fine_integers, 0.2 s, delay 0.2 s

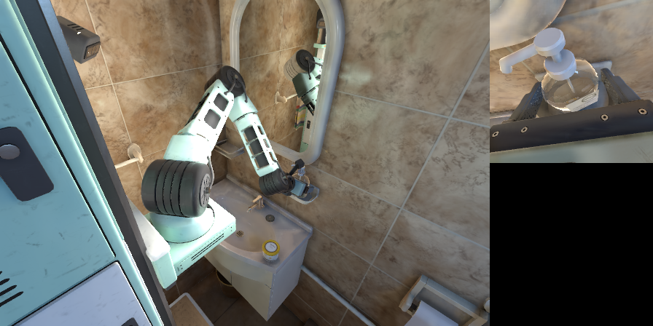R 707 -148 1056, 84 4 -54, 5 -100 -1, 91. Camera 46 -500 1651, 58 58 -57, 71 -71 0
70666,-14763,105624,-27296,-628,-14961,9055

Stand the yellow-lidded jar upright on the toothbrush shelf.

69176,-14875,105610,-27615,-897,-14440,9055
